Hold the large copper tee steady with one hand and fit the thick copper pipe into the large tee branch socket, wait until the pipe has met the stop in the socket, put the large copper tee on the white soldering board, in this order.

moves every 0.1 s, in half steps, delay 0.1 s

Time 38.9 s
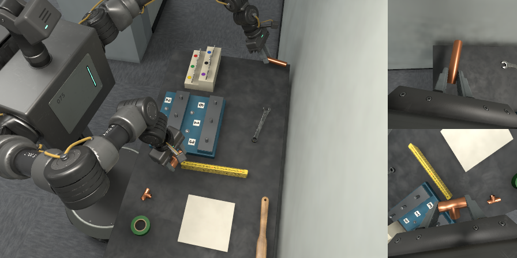C559 R476742367523597504445516418058e433654314 L560751486546585473455496411021e475682536

R549490511509512493500 L453414450492512505500e488462504
R549488511509512493500 L440426438491514507500e487470506
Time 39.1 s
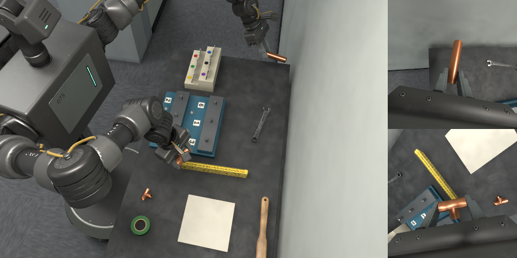C559 R481741369526596505442520421058e434654315 L556741482544584469452493413021e474678537

R549490511507510492500 L429446429489514506500e489482506
R549490511507510492500 L422464425489512506500
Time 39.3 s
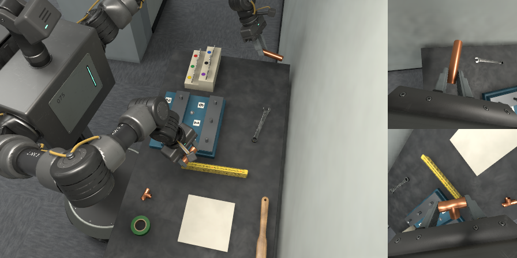C559 R486740370528596507439524425058e435655316 L549733475540584464448489416021e472676538

R549490511507512494500 L416482422491512507500
R549488511507512492500 L415492420490512509500
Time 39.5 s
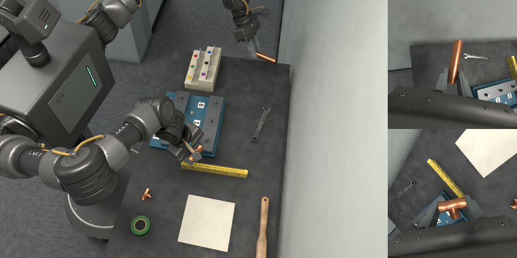C559 R492739371531595509436527428058e436656317 L541730467537583459444485418021e472676538

R549490511507512492500 L414500417490514509500
R549490511507512492500 L413504419490514509500
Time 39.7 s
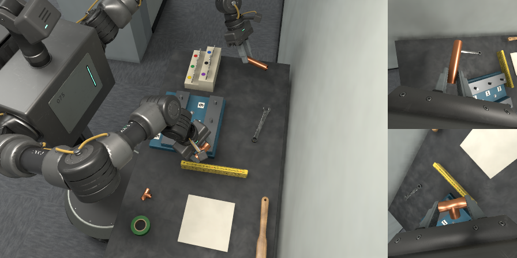C559 R497738372534594510434531431058e437657319 L532730458533583455441481421021e472676538

R549490511507512492500 L413504419491512507500e509492488
R549488513507510492500 L413504419491512507500e511486483
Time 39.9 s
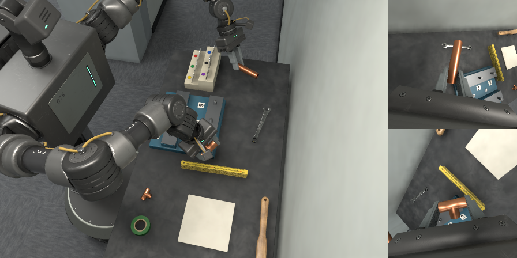C559 R502737373536593511432534435058e439659321 L523730450529582451438477425021e473675537

R546488509507510492500 L412502418490514509500
R540490507505510491500 L413504419490514509500
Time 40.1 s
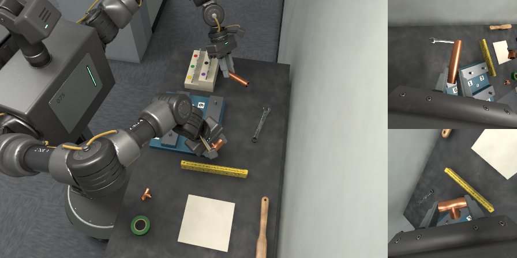C559 R508736375539591512430538439058e440660323 L514731441525581447436473428021e475674534

R532492506505508493500 L415504415492512510500
R524494505504506495500 L419504415492512510500
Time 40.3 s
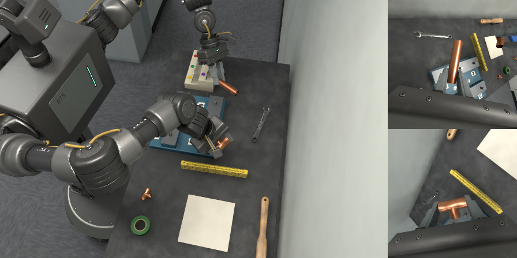C559 R513735376542590512429541443058e440660324 L503731430518580443433468433021e478673530

R512498502 L429504408492514510500e538484440
L442504402493514508500e543484429
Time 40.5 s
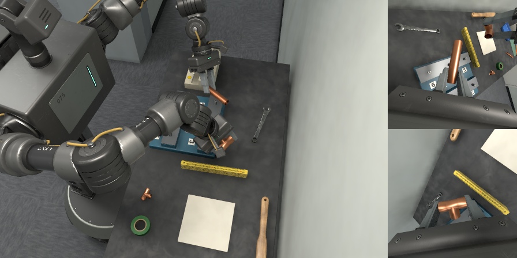C559 R514734376543589512429543444058e441661325 L497732423514579441432465436021e482671524

L469506404493510508500e542492420
L494506412493508506500e537500427
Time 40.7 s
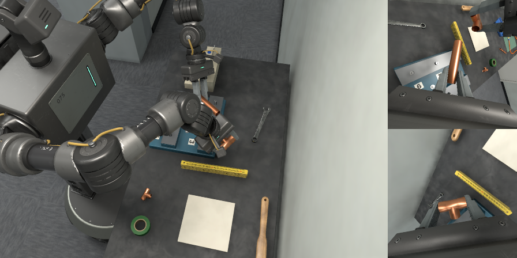C559 R514734376544589512429543444058e441661325 L491732413509578439430462440021e487670515

L514506432496506505500e528504440
L522504455e518506460
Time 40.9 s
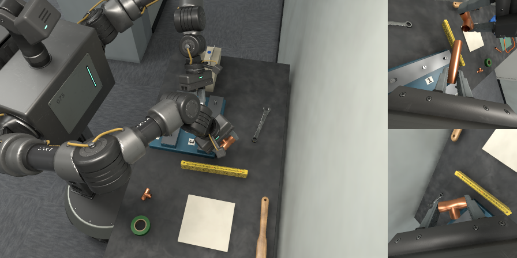C559 R514734376544589513429543444058e441661325 L491733404506577437429459443021e490670508

L518502477e509504482
L505500491498500499500e502500494
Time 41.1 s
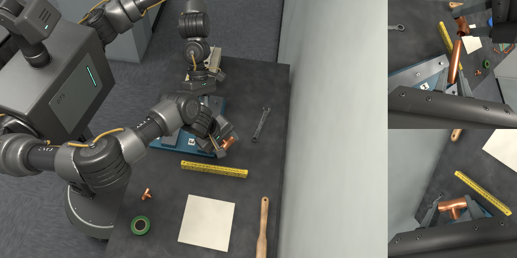C559 R514735376544589513429543444058e441661325 L494733400505577437429458443021e491670505

L500498500
hold
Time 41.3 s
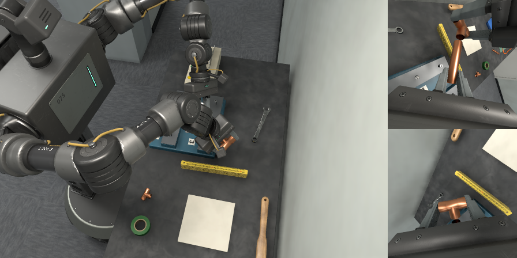C559 R514735376544589513429543444058e441661325 L494733399505577436429458444021e491670505

hold
L502500494498502499500
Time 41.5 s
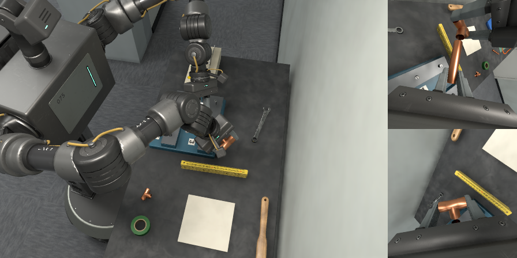C559 R514734376544589513429543444058e441661325 L494733399505577436429458444021e491670505

L505500491
L506500490
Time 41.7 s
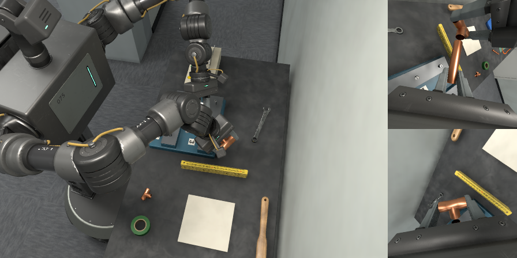C559 R514734376544589513429543444058e441661325 L495733398505576436428458445021e491671505

L506500490
L506500490
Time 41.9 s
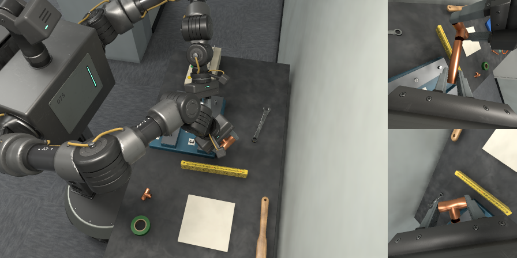C559 R514734376544589512429543444058e441661325 L496733398504576436428457445021e492671504

L505498491
L504498495
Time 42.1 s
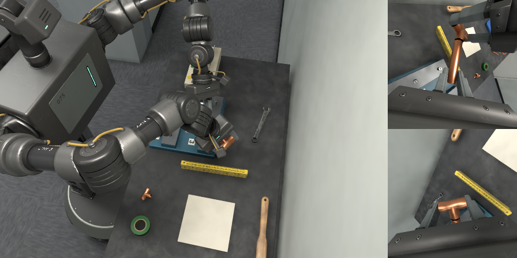C559 R514734376544589513429543444058e441661325 L496733397504576436428457445021e492671503

L503500497
L504500495
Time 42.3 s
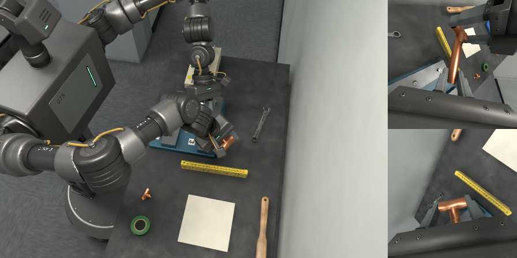C559 R514734376544589512429543444058e441661325 L497733396504576436428457445021e492671503

hold
L502498494
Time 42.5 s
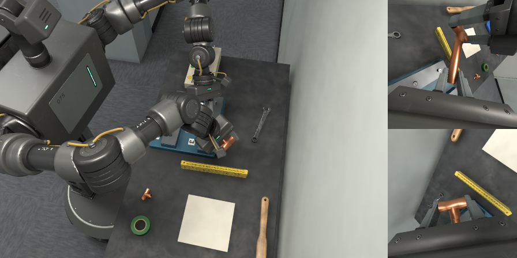C559 R514735376544589512429543444058e441661325 L497733396504576436428457445021e492671502

hold
hold
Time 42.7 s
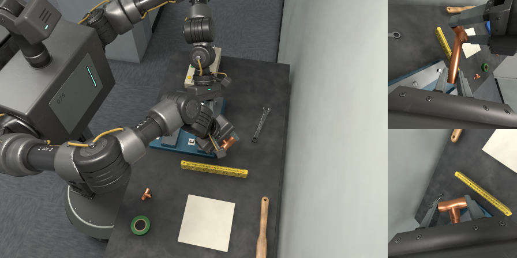C559 R515735375544589512429543444058e441661325 L497733396504576436428457445021e492671502

hold
R498498506 L497500501
L493500506
